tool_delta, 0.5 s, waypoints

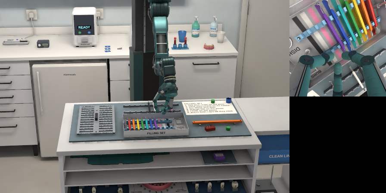R 90 1054 2179, -29 96 -3, -54 -14 83, 21, tips 0 -18 152, 17 10 153, -16 10 153. Base. Camera 1139, 0 41 91, 100 0 0

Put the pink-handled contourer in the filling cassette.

R398577483506488499499t500500500i500501500m500500500 B500500500
